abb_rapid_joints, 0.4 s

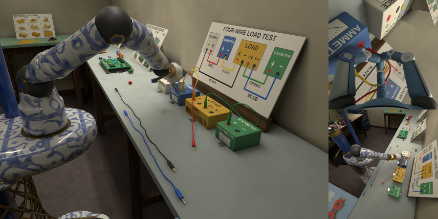R joints 44 55 59 110 -60 -13 -1, 658 158 118, 64 65 -41, 29 29 91, 6, tips 0 -16 128, 7 -5 135, -7 -5 135. Torso joints 513. Base. Camera 137 -855 474, 36 83 -43, 92 -40 0
MoveAbsJ [44.3,55.1,58.7,110.2,-59.7,-12.5,-0.7], vmax, fine, tool0;
g_MoveTo 6.1;
Set_thumb [0.0,-15.6,128.2];
Set_index [7.5,-4.7,134.9];
Set_middle [-7.3,-4.7,134.9];
Set_torso [513.2];
Set_base [0.0,0.0,0.0];

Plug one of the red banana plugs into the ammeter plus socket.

MoveAbsJ [45.0,55.1,58.4,110.9,-60.2,-11.6,-0.7], vmax, fine, tool0;
g_MoveTo 19.0;
Set_thumb [0.0,-9.4,124.8];
Set_index [-18.4,-10.5,112.8];
Set_middle [18.7,-10.4,112.7];
Set_base [0.1,0.0,0.0];
